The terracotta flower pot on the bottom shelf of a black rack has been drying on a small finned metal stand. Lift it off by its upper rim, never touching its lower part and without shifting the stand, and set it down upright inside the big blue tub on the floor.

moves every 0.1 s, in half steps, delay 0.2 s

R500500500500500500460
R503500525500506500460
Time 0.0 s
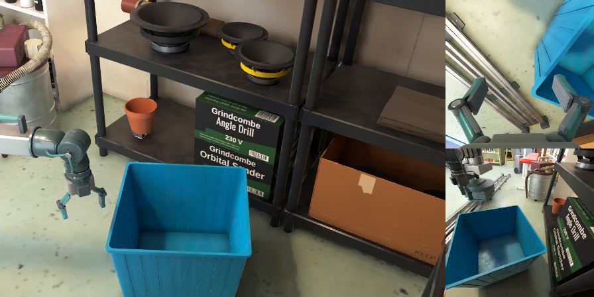C535 R415751518501600499587500549096e389695521

R507502565500516500460
R511504608501526498460
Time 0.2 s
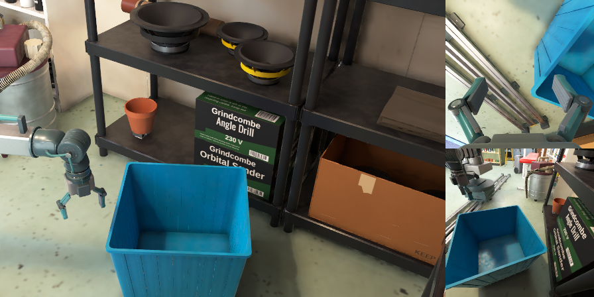C535 R415751518501600499587500549094e389695521

R512504637503534499464
R513504649507536497500
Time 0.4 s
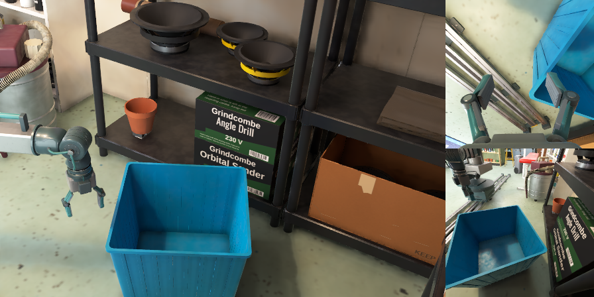C535 R415752523501600499589500545073e390695524

R514504657512538496500
R515504658517538492500
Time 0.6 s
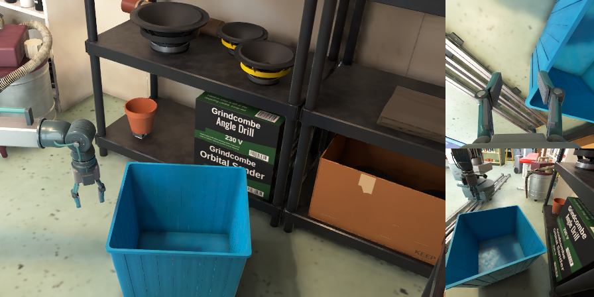C535 R416752531501600499592499539056e390695532

R514506659520538491500
R515506658520538491500
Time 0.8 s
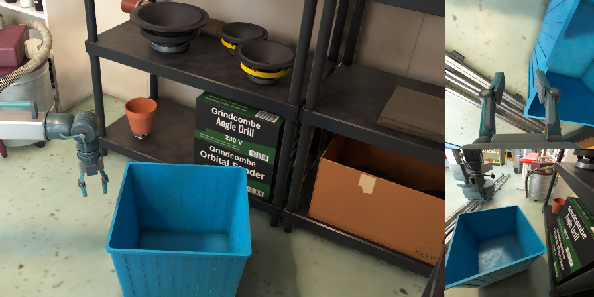C535 R418752546503600502596497527044e391695542

R514506659521538492500
R515506658523538493500
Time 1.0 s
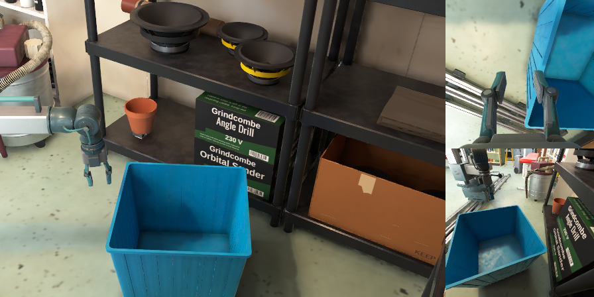C535 R419753559506600507598493516043e391696550

R515506658523538493500
R514508657524538496500
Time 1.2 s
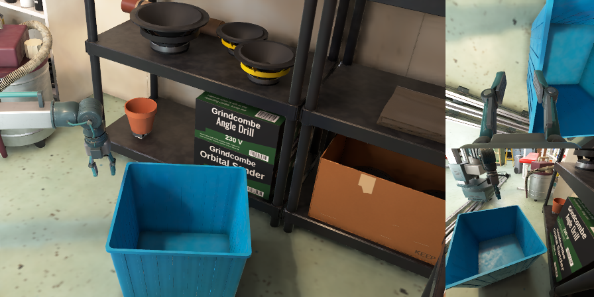C535 R420753571509599511599490506043e390697559

R513508658524536496500
R513510658525536497500
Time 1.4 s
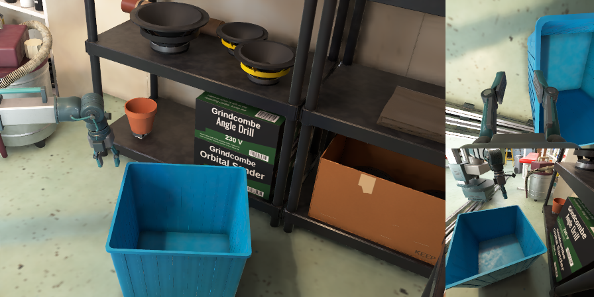C535 R421754583512598516599489495043e390697567

R514510659525536497500
R514512657524536499500
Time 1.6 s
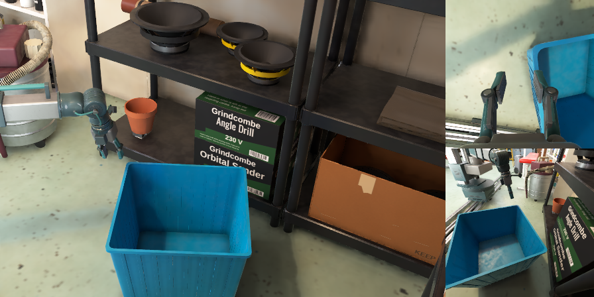C535 R422754593514597519598488487043e390699575

R514514657526536500500
R514516657526536500500
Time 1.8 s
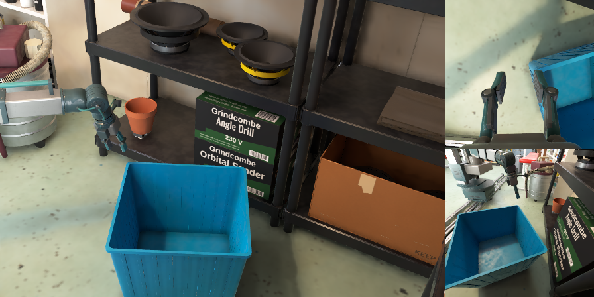C535 R423755608518595525596489474043e389700584

R514518657528534501500
R512518656528534501500
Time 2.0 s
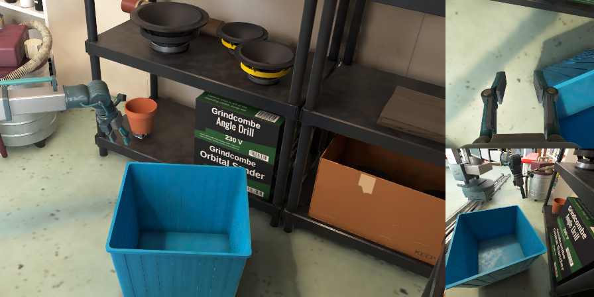C535 R425756620521593530593491464043e389702592

R512520656528534503500
R511522657528534503500
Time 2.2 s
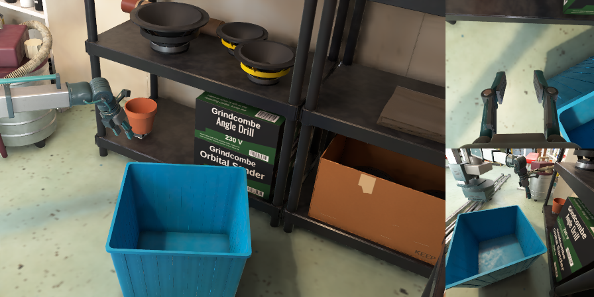C535 R426758633523591534589494454043e389704601

R511524657530532505500
R512526656530532505500
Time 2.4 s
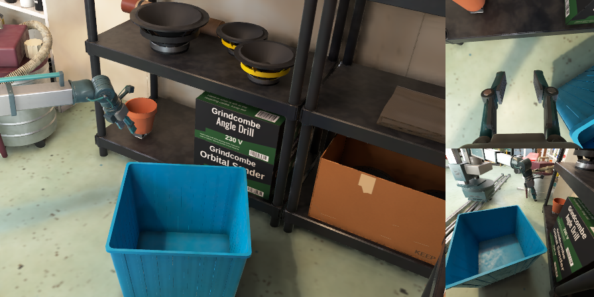C535 R427759645526588539584499446043e389707610

R512526656530532505500
R510524655529530506500
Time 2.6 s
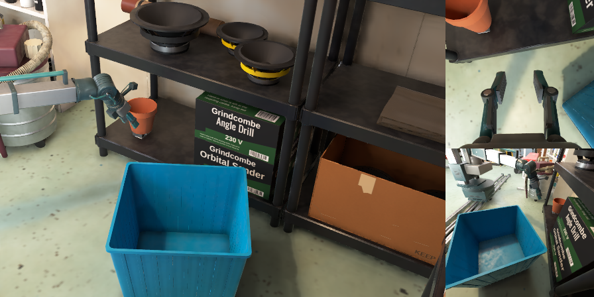C535 R427761657529586543579504439043e389710619

R512526651528528508500
R514524640522522506500
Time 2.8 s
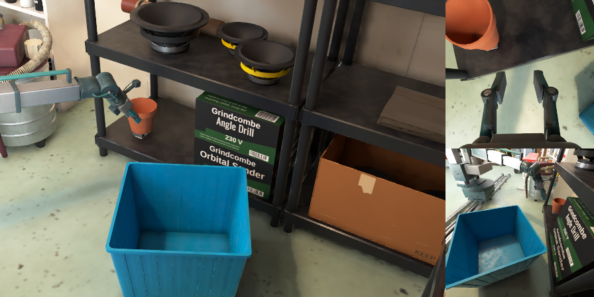C535 R428763666531583546575509434043e389713627

R515524627
R514518596
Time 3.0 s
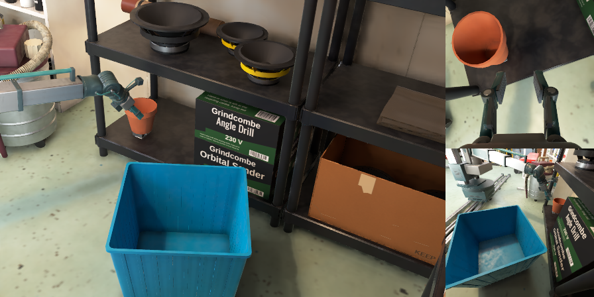C535 R429765681533580550568517428043e390716636

R509512557
hold
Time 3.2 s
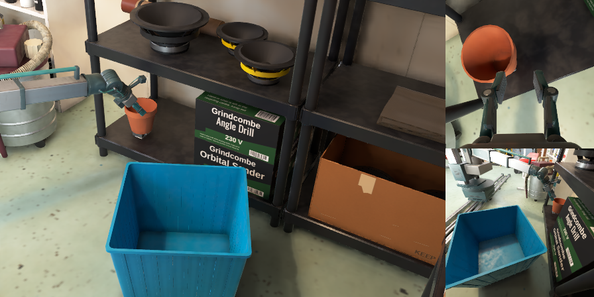C535 R431767691535578552565520426043e391719645

hold
hold
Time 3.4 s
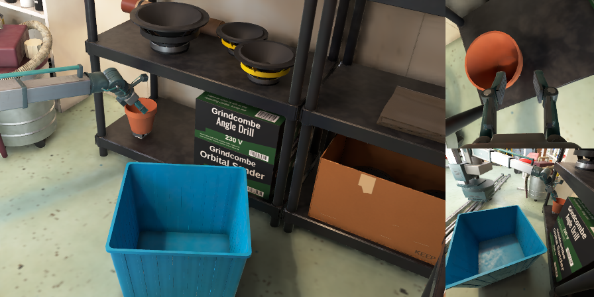C535 R432768696535578552564521426043e392720651

R501502503
R509516515
R520532529501500498500
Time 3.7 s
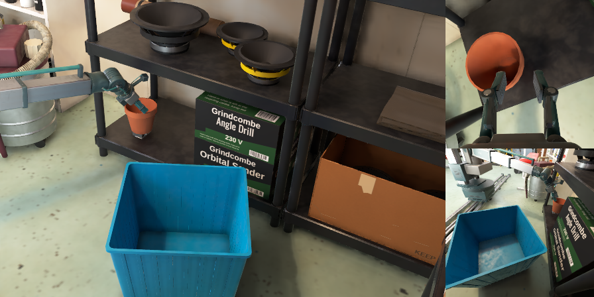C535 R432768696535578552564521426043e392721652

R528546538
R529550541
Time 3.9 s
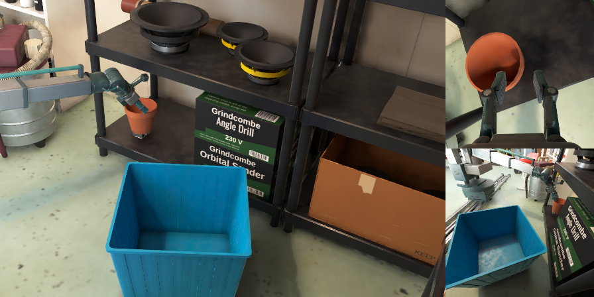C535 R432769697535578552564521426043e392721652

R528546538
R524540534
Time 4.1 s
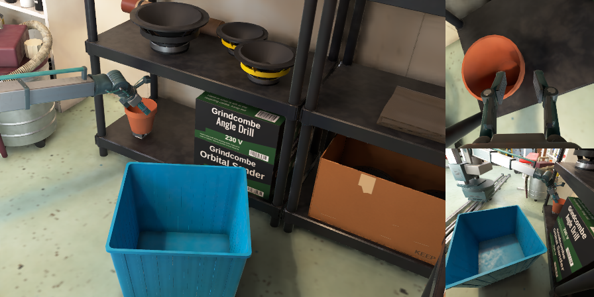C535 R434773701535578552565521426043e394724655

R518534528
R513528520500500500460
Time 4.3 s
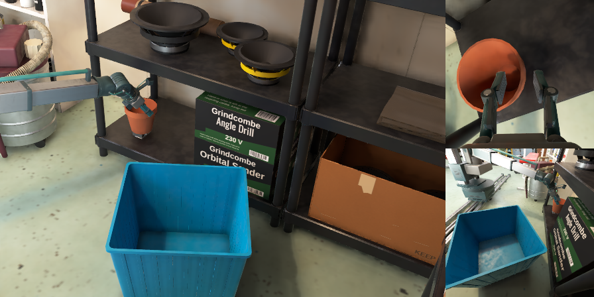C535 R437776704535577553565521426043e396728658

R509518512500500500460
R503512507500500500460
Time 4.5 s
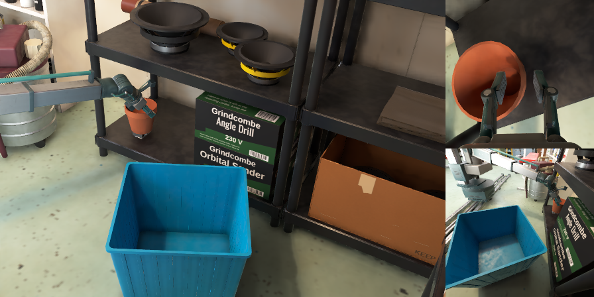C535 R438779706535577553565521426043e398730660

R501504503500500500461
hold
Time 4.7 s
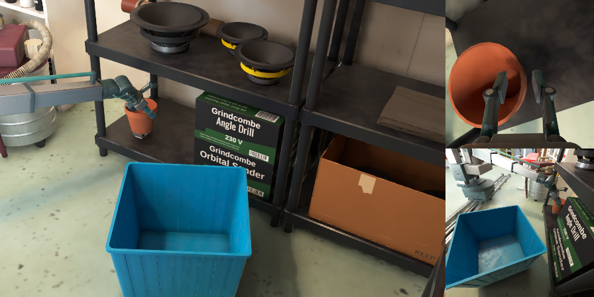C535 R439781707535577553565521426039e399732662

R500500500
hold
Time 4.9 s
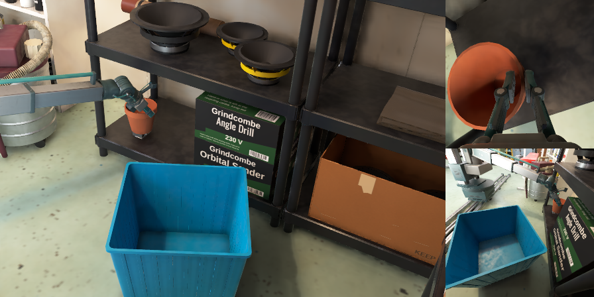C535 R439781707535577553565521426008e399733662

hold
hold
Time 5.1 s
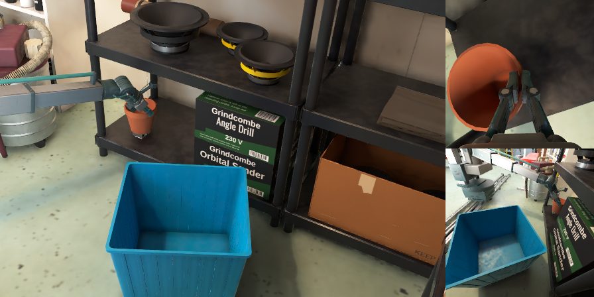C535 R439781707535578552564520426004e399733662

hold
R500490500
R499482497
R493470481
R485458463
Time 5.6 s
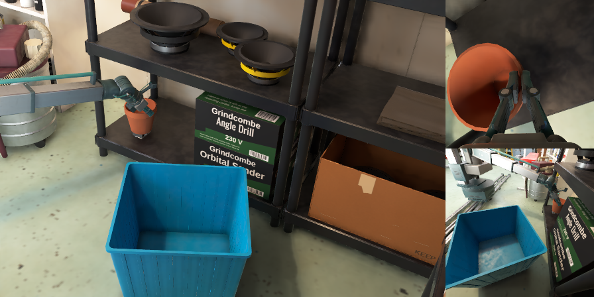C535 R439781707535578552564520426004e399733662

R473446434503500502500
R464434410
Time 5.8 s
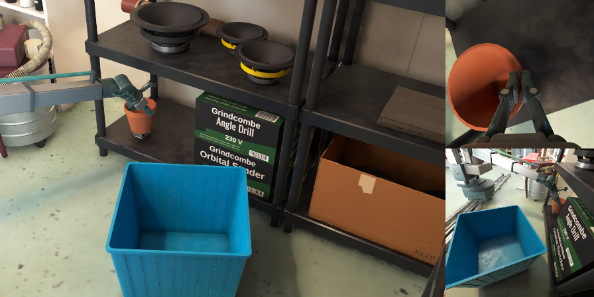C535 R438779706536578552565519426004e399731662

R460424393505502503500
R459418388
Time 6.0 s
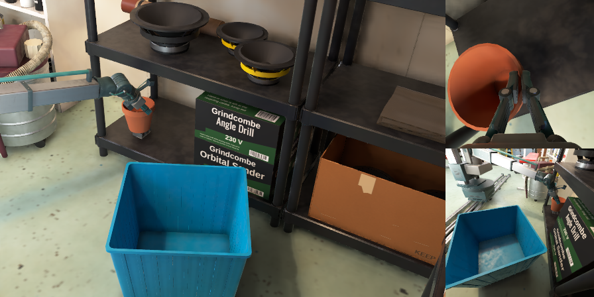C535 R436775701536578552565519426004e397728658

R458414385503506502500
R460414386502508501500
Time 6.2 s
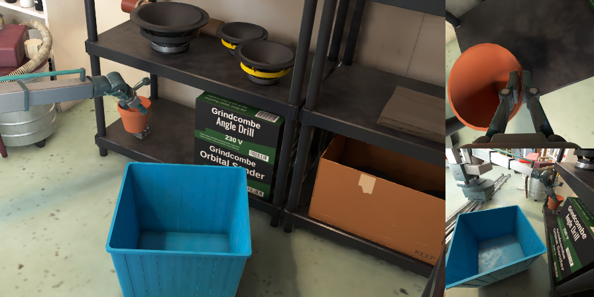C535 R433770692535578552564520426004e394723650

R460410386502510501500
R462408387502512501500
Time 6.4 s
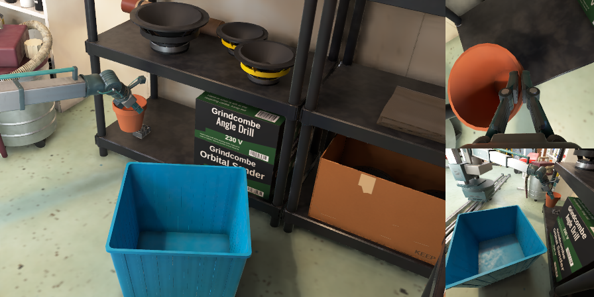C535 R430763683536578552564521426004e390718642

R464408388502512501500
R462406390502512501500
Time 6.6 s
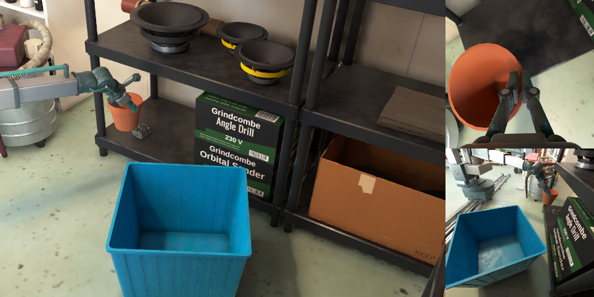C535 R427756675537578551561520424004e386712634

R465406389502510501500
R464406388502510501500
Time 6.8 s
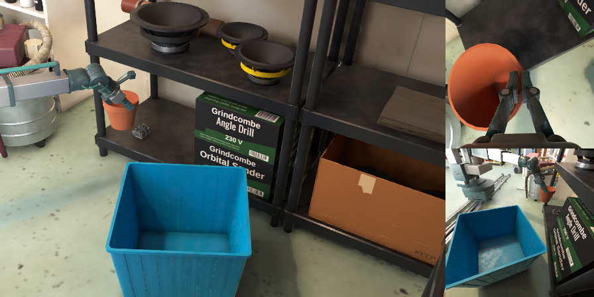C535 R425751668539578550560520422004e382706626

R464406391504510500500
R465410394504512500500
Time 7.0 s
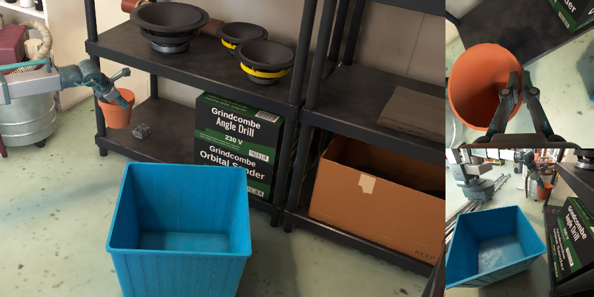C535 R421742657540578548557520420004e378699619

R468416403504510500500
R473428415502510501500
